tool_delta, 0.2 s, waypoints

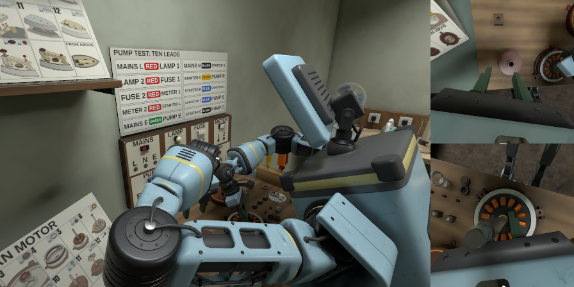R 127 579 781, 46 88 -10, -20 0 -98, 27. L -58 432 610, -14 97 21, 84 0 54, 45. Base. Camera 651, 0 33 94, 100 -1 0

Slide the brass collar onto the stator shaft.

R500500500500500500508 B500500500
